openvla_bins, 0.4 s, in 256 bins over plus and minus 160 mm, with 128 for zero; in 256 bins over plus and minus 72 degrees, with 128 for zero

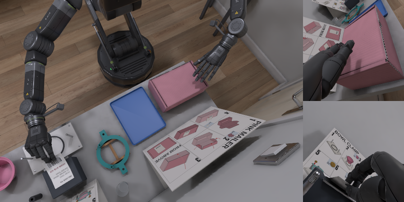R -390 223 684, 26 93 25, 34 15 -93, 0, tips 15 42 123, 24 53 125, 6 53 124, -10 41 57, -21 39 52. L 266 -163 881, -14 48 87, 64 -63 45, 30, tips 56 -104 75, 27 -143 97, 4 -153 102, -18 -145 97, -40 -123 85. Base. Camera 851, 9 -31 -95

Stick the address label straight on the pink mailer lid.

138 113 93 128 128 128 1 128 128 128 128 128 128 128 128 128 127 129 128 128 129 127 128 128 128 128 128 128 80 128 128 128 128 128 128 128 128 128 128 128 128 128 128 128 128 128 128
